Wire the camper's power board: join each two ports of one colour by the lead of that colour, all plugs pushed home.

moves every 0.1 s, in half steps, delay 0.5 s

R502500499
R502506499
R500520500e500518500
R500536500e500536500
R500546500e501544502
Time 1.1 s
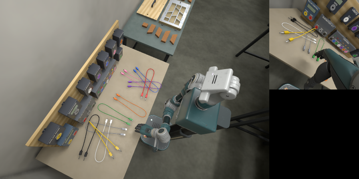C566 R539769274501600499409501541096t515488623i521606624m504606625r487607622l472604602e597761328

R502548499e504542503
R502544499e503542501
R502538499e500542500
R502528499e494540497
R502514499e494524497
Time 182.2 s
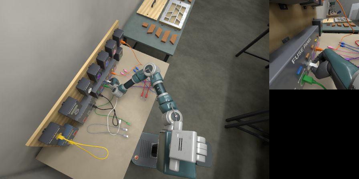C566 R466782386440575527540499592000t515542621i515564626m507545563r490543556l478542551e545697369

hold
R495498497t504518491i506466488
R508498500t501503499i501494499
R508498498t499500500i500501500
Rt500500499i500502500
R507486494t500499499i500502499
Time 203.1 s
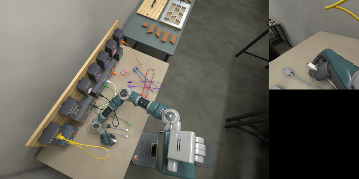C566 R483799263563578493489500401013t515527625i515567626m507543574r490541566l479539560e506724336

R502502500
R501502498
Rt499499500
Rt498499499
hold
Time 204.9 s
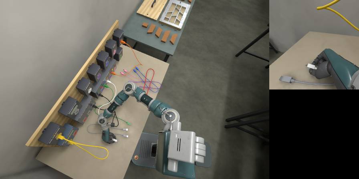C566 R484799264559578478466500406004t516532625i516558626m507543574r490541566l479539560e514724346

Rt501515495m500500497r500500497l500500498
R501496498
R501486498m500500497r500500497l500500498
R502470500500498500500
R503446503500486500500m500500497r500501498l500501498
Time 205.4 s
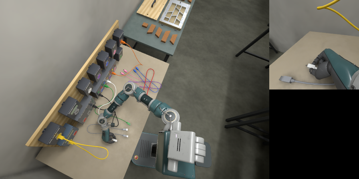C566 R484799264559578478466500406002t516534624i516557625m507544570r490541561l479540555e514724346

R506424509500472500500
R509416514502456500500t501517494i503483493m500501498r499501499
R513416522502442500500t502521492i504480491m500501498r499501499l500501499
R514422524500436498500t502524490i504477489
R514426525501434498500t503527488i505474487r500501499
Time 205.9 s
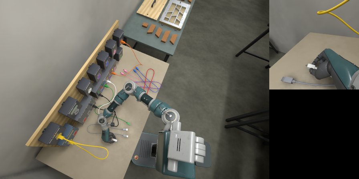C566 R484796264559578479466500406002t516534624i516557625m507544566r491540558l479540553e514722346

R517430527502432500500t503530487i505471485r500501499
R515430529502432500500t504532484i505468482
R514434532501432498500
R512436534501430498500
R509440537500430500500e477444470
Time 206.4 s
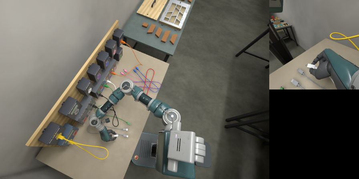C566 R486775270562578505508500400002t516534624i517557625m507545563r490542557l478541551e507711343

R505444540500432500500e480416468
R504446544502432500500e486406468
R501448549502432500500e498404474
R502450551502432500500e506402474
R502452551502430500500e515402476
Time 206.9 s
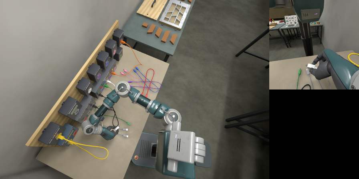C566 R489756282544578544571500429001t516535624i516557625m507545562r490543556l478542551e500701335

R500452551502430500500e526398478
R498452552502432500500e535410492
R490454556502432500500e545424506
R481456560500434500500e552436519
R469460563500434500500e555454534
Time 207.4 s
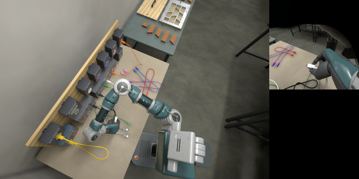C566 R487742296509578562599500485001t516535624i516557625m507545562r490543556l478542551e498676328

R459466563502436500500
R445472566502438500500
R433476567500440502500
R427484564500446502500
R427490558502454501500
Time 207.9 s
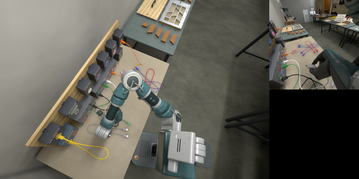C566 R483730310474578557591500541001t516535624i516557625m507545562r490543556l478542551e509653328

R433496546502468501500
R442504534500482500500t505532485e507532529
R459508520500492500500e497536523
R476506512e495528515
Rt505529487i506471485
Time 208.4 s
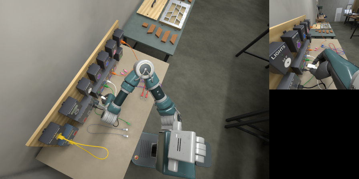C566 R465723329447578532552500585001t516535624i516557625m507545562r490543556l478542551e524650343

R500500498500500502500t503522492i504478490r500501499
Rt502514495i502485494m500501499l500501500
Ri502485494
Rt502515495
Rm500499501
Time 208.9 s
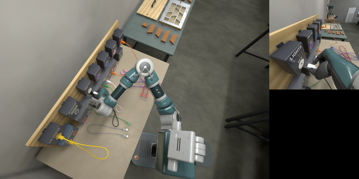C566 R453725337443578526541500591001t516535624i516557625m507545562r490543556l478542551e526657350

Rt502518494i503483493l500499500
R501498498t503523491i504478490r500500501
R500498500500498500500t503524491
R499498502i504477490
R499496502500498500500i503477489
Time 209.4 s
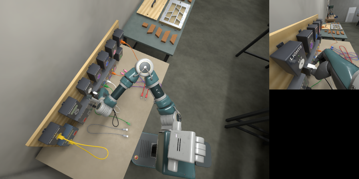C566 R453725337443578526541500591003t517533624i516557625m507546562r490544555l478543550e526657350

hold
R501498498
hold
hold
R496498501500504498500
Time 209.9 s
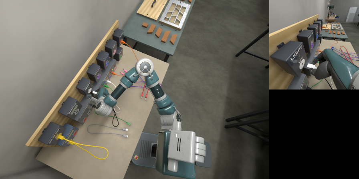C566 R452725337443578525540500592002t517534624i517557625m507545563r490543556l478542550e527658350

R490498502497506495500
R486498501
R488498501500502498500
R490498502
R492498502
R496498499500500502500
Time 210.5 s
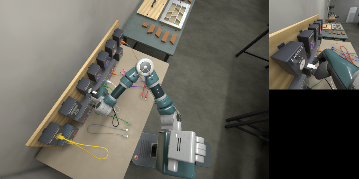C566 R451724338443578525541500591002t517534624i517557625m507545563r490543556l478542550e526658350

Rt504526489i504474488
Rt505531486i506470484
Rt506536482i507466480
Rt506539478i508461475
Rt507543474i510458471
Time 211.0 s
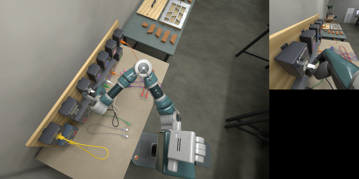C566 R448724339446580526543500590002t516534624i516557625m507545563r490543556l478542550e524658349

R498498499t508545472i511456468
R493498497500502502500t508543474i511457469
R487500497t507540476i511456470
R485500497500502502500t507538478
R485500497500502502500t507536479
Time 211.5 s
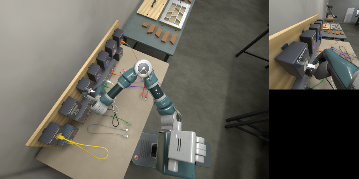C566 R448724339445580526543500590001t516535624i516557625m507545563r490543556l478542550e524658349

hold
R487500499t507534480i511454470
hold
Rt507534481
R487502499
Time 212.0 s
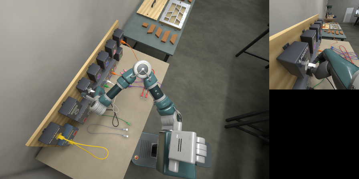C566 R447724339445580527544500590000t516539622i515561626m507545563r490543556l478542550e523658347

R481502498
R474502496
R470502495t505536479i510456473
R470502495
hold
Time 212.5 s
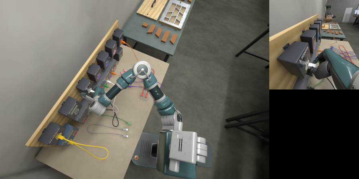C566 R446724338446579527545500589000t516539622i515561626m507545563r490543556l478542550e522658347

R479504499
Rt507527482i511448471
hold
Rt507526484
Rt506523486i510451475
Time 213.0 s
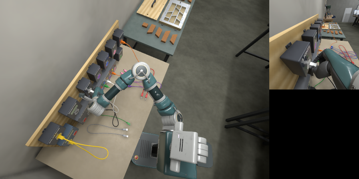C566 R444724338446579528546500589000t513544621i515566626m507545563r490543556l478542550e520659345

R495500497t503511495i504475493
R506500499t500499500i500500501
R508498498i500502500
Rt500500499i500502499
R509490496t500499500i500502499
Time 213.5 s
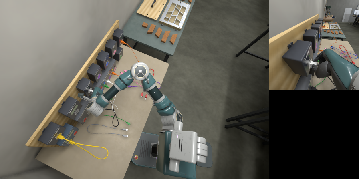C566 R443725338446579528546500589000t513548619i514569626m507545563r490543556l478542550e519659345

R517476492500500500500t499497500i500503499
R529474475500512500500t500485503i500501499m500499505r500498503l501499503
R541480456500530500500t501484504i501499499m500499506r500499503
R541506439502546500500t502487504i501496500m499500506r500498506l501498506
R538536432500558500500t501493502i501495500m499500506r500499503l500499503e430516438
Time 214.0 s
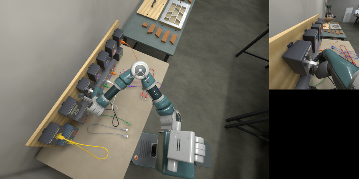C566 R444725337445579527544500590000t514546619i514572626m507545563r490543556l478542550e520659346

R533556431500564500500m500500505e426524431
R532560433500566500500t500498501i500497500m500500502r500500502l500500502e433524425
R534562435500564500500m500500502e442534433
R534562435500564500500e449548448
R533560437500564498500m500500502r500500502l501500502
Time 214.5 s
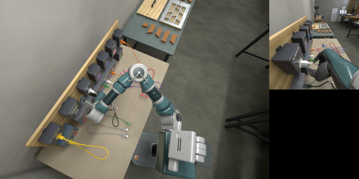C566 R453722328454579540565500576013t515529624i515571626m506544569r490541561l478540555e517656341

R531560439498564500500
R532558441498564500500
R532554443500566500500r500499501l500500501
R531552446500566500500
R531550448500566500500
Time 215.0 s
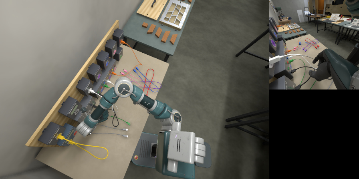C566 R462737313481578559595500531014t514527625i515568626m506543573r490541563l478539558e500664323

R531550450500566500500
R532550452498566500500
R530548454499566502500
R531550458500566502500
R534556468500568500500
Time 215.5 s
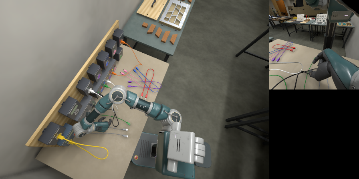C566 R472754296522578558593500464014t515527625i515568626m506543574r490540566l479539560e493679318

R537562481498568500500
R535568500499564502500e547544579
R534570515499560502500
R530564524500550500500
R524554525500538500500
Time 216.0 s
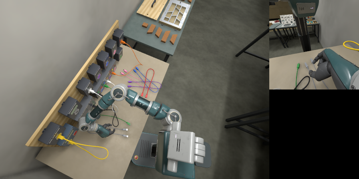C566 R480766284550578538560500420014t515527625i515568626m506543574r490540566l479539560e495689326

R517538519500526502500e537532537
R509524512500516502500e533528529
R506512507500508502500
hold
hold
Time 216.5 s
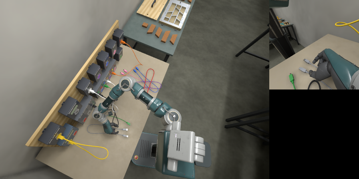C566 R490785284564577503504500400014t515527625i515568626m506543574r490540566l479539560e507699344

hold
hold
R512504497
R523510495
R537520493
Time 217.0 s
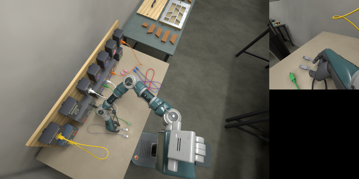C566 R492790287563578496493500400014t515527625i515568626m506543574r490540566l479539560e513704351

R544528494
R538532495
R526530496
R516524496
R507514496
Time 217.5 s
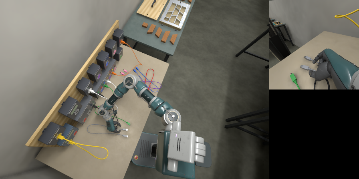C566 R495791286563578496493500400014t515527625i515568626m506543574r490540566l479539560e514705351

R505506497
hold
R502500500t500499500
hold
hold
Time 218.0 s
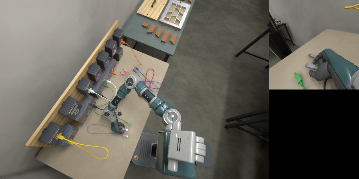C566 R502798286563578496493500400014t515527625i515568626m506543574r490540566l479539560e516709352

hold
Rt500506500i500494500
R501498498
Rt500506500i500494500
Rt500505500i501494500
Rt500505500i501494500
Rt500506500i501494500
Rt500508497i501492497m500500499
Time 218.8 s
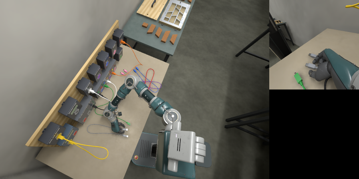C566 R503799286563578496493500400014t515526625i515568626m506543574r490540566l479539560e516709352

Rt502521492i504479491m500500497r500500498l500500498
Rt504532484i506469483r500500497l501500497
Rt504534483i505467482m500500497r500500497
Rt506534483i503466481m500500497r500500497l501501497
Rm500500497r500500497
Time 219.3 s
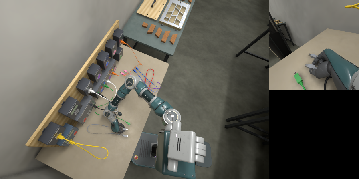C566 R503799286563578496493500400003t515534625i516560627m506544574r490540566l479539560e516709352

Rt508533484i506467482m500500497r500500497l500500498
Rm500500497r500500497l500500498
hold
Rt508534483m500500497r500501497l500501498
hold
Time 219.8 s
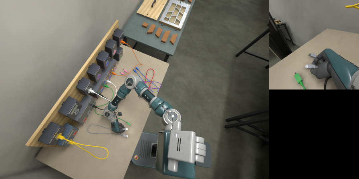C566 R503799286563578496493500400000t513536624i517558626m506544570r490540562l479539556e516709352

Rm500500497l500501498
Rt508534483m500501498r499501499
hold
hold
Rt508534483r500502499l500501499
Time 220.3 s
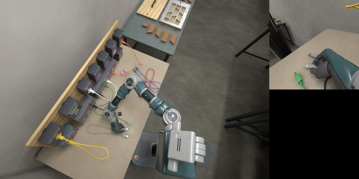C566 R502799286563578496493500400000t513536624i516558625m506544566r490540559l479540554e516709352

R501492498
R501482498
R501464496498492500500
R501442494499480502500
R497432488501464504500
R496434484501446504500
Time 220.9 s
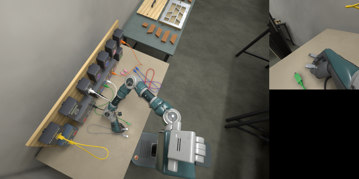C566 R503799286563578496493500400000t514536624i516558625m507545563r490542556l478542551e516709352

R496440482499436506500
R498446482499434506500
R501452485499434504500
R499454488497432505500
R495458489497432503500
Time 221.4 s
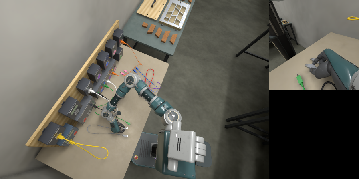C566 R502790286562579502504500400001t516536624i516558625m507545563r490543556l478542551e514702352

R492466492499434502500e464470441
R487474497499434502500
R482480504498432500500
R479488509500432500500
R474498512500432500500
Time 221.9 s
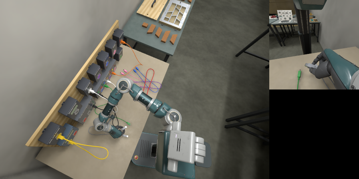C566 R500774283543582537565500424001t517536624i516558625m507545563r490543556l478542551e502694338

R471502515502434500500
R469504517502434501500
R468506520502432501500
R466506522502432501500
R460510524502434501500t503534483
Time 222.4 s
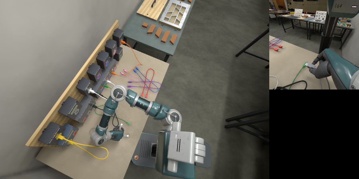C566 R495767284512584553597500477001t518536624i516558625m507545563r490543556l478542551e494688324

R453514527502436501500
R442520534505440503500e501484498
R433528538505448505500
R425534540505456505500
R422536543506462507500e505522523
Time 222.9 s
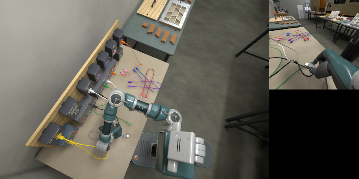C566 R485769289481584552594500534001t518536624i516558625m507545563r490543556l478542551e491685316

R422536543504470507500e509548541
R424536542504476507500e513554546
R433530538501484506500t502534483e513550538
R445524527501490504500e510544526
R459516520
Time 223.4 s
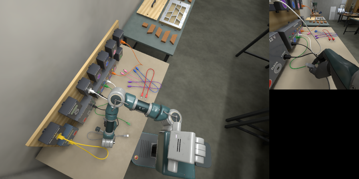C566 R466776299453581535559500581001t518536624i516558625m507545563r490543556l478542551e491683316

R474510512
R487502505
hold
hold
hold
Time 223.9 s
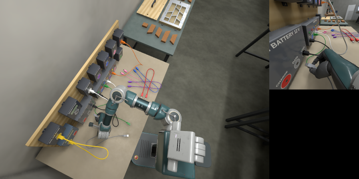C566 R446784309443578526541500591001t517536624i516558625m507545563r490543556l478542551e494695325

R494498501500500492500
R484498504502502483500
R484496502501502485500
R488498501500502492500
R490498502e503520505
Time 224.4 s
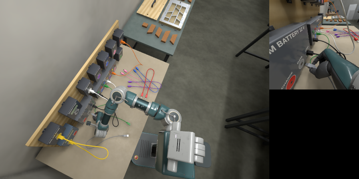C566 R442786311443578526541500591001t517536624i516558625m507545563r490543556l478542551e494697325

R494498501
R493498504t502534483i507466481
R492498502
R492496500
R492494500
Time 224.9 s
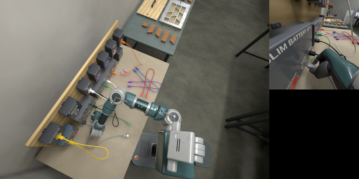C566 R439786312451583527542495591001t517536624i516558625m507545563r490543556l478542551e493697323

hold
hold
hold
hold
hold
